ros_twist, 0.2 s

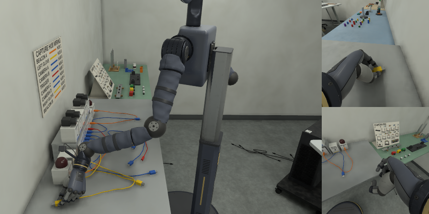R 264 -371 241, 19 49 -85, 93 -36 0, 17, tips 17 24 106, 17 69 108, 6 43 74, -10 40 66, -21 39 60. L 370 673 15, 43 44 -79, 71 -70 0, 1, tips 16 -33 124, 16 -58 125, 6 -40 64, -10 -38 59, -20 -38 54. Base. Camera -223 1288 776, 28 -87 -40, -94 -33 5

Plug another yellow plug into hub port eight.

right_twist: {linear: {x: 0.000, y: 0.000, z: 0.000}, angular: {x: 0.00, y: 0.00, z: 0.00}}
right_gripper: {position: 0.017}
right_thumb: {thumb_x: 0.000, thumb_y: 0.000, thumb_z: 0.000}
right_index: {index_x: 0.000, index_y: 0.000, index_z: 0.000}
right_middle: {middle_x: 0.000, middle_y: 0.000, middle_z: 0.000}
right_ring: {ring_x: 0.000, ring_y: 0.000, ring_z: 0.000}
right_little: {little_x: 0.000, little_y: 0.000, little_z: 0.000}
left_twist: {linear: {x: -0.003, y: -0.008, z: 0.043}, angular: {x: 0.00, y: 0.00, z: 0.00}}
left_gripper: {position: 0.000}
left_thumb: {thumb_x: 0.000, thumb_y: 0.000, thumb_z: 0.000}
left_index: {index_x: 0.000, index_y: 0.000, index_z: 0.000}
left_middle: {middle_x: 0.000, middle_y: 0.000, middle_z: 0.000}
left_ring: {ring_x: 0.000, ring_y: 0.000, ring_z: 0.000}
left_little: {little_x: 0.000, little_y: 0.000, little_z: 0.000}
cmd_vel: {linear: {x: 0.000, y: 0.000}, angular: {z: 0.00}}
